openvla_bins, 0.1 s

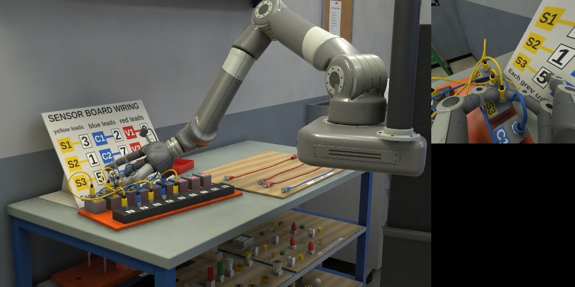R -279 112 1605, -84 53 -11, -25 -19 95, 7, tips 0 -18 158, 30 95 177, 0 12 160, -30 94 177. Base. Camera 506, 1 -98 -20

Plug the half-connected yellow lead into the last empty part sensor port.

130 128 129 128 128 128 0 128 128 128 128 128 128 128 127 127 128 129 127 128 128 128
